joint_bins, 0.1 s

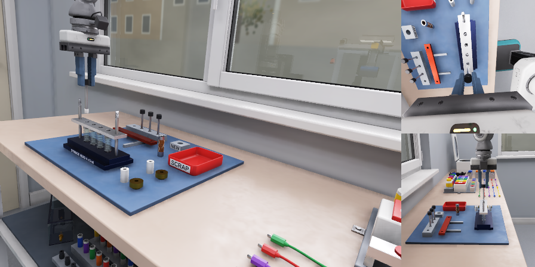R joints 25 7 112 0 62 -114, 450 -179 206, 0 0 -100, -100 2 0, 17. Torso joints 429. Base. Camera 68 -847 284, 78 57 -26, 61 -79 10

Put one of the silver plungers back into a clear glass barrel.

128 129 130 128 125 128 25 128 128 128 128
